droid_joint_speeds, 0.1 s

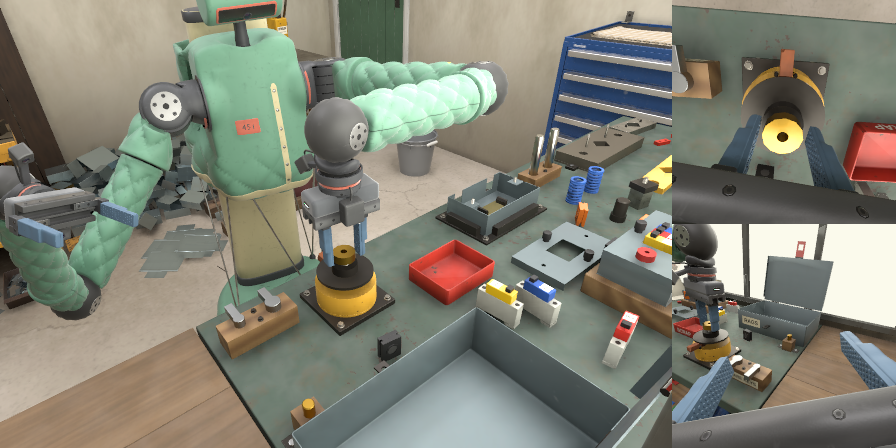R joints 27 38 15 122 -102 65 -29, 732 -401 206, 78 62 -7, 61 -73 31, 110. L joints 99 19 -85 85 -83 98 -110, 829 -56 105, 0 0 -100, -6 100 0, 47. Torso joints 466. Base. Camera 1376 -282 539, -78 31 -54, 40 91 -6

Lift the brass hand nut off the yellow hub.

[0.00, 0.00, 0.00, 0.00, 0.00, 0.00, 0.00, 0.00, 0.00, 0.00, 0.00, 0.00, 0.00, 0.00, 0.00, 0.58, 0.000, 0.000, 0.000, 0.00]
